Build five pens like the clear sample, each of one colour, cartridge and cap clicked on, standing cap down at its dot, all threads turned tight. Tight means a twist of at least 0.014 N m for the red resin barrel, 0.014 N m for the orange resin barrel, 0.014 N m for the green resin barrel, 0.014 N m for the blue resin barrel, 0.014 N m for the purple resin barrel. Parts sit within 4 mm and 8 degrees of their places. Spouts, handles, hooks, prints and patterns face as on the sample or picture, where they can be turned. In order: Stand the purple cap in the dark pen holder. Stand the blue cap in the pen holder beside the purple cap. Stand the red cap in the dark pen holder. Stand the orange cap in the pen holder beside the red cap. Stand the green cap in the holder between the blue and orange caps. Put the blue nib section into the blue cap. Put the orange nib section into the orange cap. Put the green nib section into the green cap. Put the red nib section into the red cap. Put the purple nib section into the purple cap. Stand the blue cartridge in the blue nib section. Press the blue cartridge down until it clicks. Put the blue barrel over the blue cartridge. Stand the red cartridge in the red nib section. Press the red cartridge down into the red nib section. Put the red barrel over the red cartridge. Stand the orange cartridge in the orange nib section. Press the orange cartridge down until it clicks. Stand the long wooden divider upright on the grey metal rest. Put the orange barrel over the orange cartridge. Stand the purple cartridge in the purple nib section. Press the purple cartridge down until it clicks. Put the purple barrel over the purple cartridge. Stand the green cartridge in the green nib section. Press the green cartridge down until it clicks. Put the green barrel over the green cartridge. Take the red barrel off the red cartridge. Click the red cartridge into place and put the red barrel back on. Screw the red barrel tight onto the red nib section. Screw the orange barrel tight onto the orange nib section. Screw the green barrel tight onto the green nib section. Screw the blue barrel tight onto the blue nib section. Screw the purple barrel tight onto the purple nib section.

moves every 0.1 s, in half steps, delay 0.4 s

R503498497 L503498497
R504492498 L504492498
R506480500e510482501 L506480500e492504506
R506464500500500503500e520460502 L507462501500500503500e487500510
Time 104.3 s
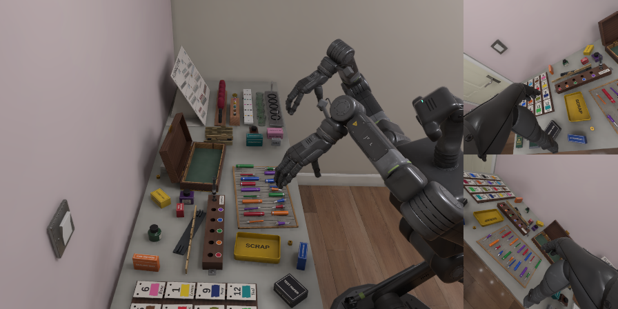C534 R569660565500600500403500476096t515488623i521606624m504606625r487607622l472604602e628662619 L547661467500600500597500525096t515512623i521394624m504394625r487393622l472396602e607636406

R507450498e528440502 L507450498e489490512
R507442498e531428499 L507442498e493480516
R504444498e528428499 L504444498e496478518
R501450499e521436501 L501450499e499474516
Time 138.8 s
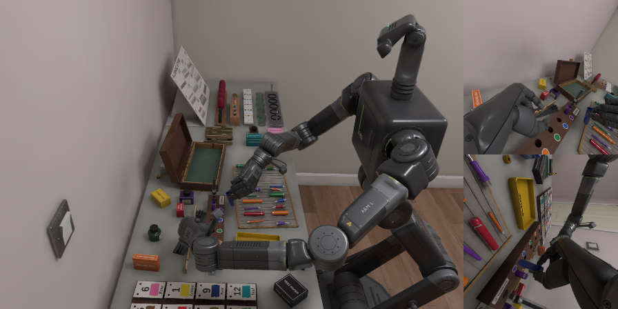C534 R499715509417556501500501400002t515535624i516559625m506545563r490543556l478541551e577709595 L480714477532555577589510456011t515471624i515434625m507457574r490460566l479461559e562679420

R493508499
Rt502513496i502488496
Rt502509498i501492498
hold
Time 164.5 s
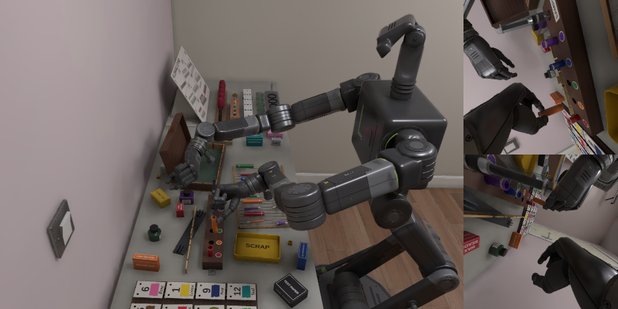C534 R453701508419537454549497413011t515528624i515565625m507543574r490540566l479540559e549678581 L489715478453539421586498449001t515464624i516440625m507455563r490457556l478459551e547660435

hold
Lr500500501
L501500501501500499500l500500501
L501504501504500498500
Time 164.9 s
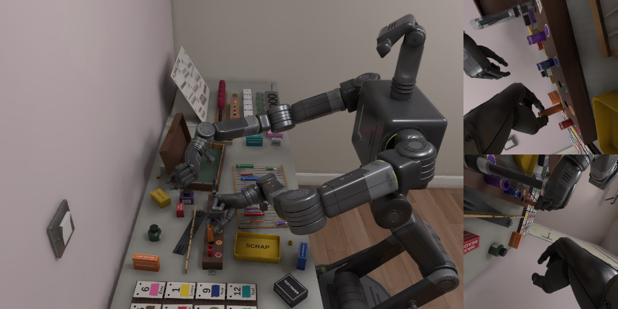C534 R453700508419537454549497413011t515528624i515565625m507543574r490540566l479540559e549678581 L488719477453537420586500449002t516465624i516440625m507455563r490457556l478459551e547662435

L503506503506500497500
L503508503504500498500
L503510503
L501510501
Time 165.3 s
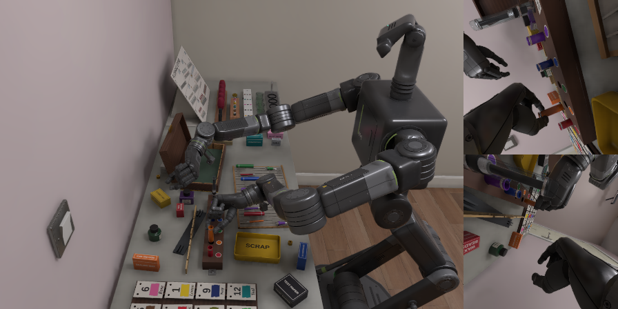C534 R453701508419537454549497413011t515528624i515565625m507543574r490540566l479540559e549678581 L488719477453539421586500449003t515465624i516440625m507455563r490457557l478459551e547663435

L503510500
L503510500
L503512500
L501510501
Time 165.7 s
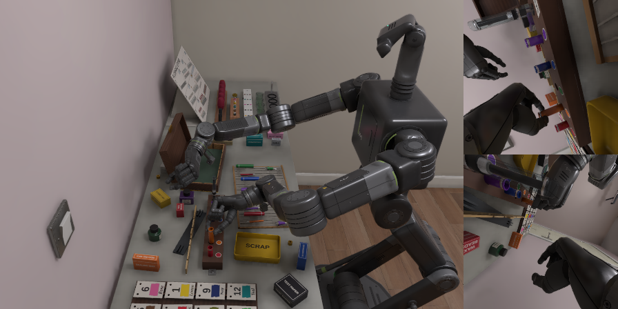C534 R453701508419537454549497413011t515528624i515565625m507543574r490540566l479540559e549678581 L488722477453540421586500449003t515465624i516440625m507455563r490457557l478459552e548664435

L501510501
L501510501
L501510501
L503510500
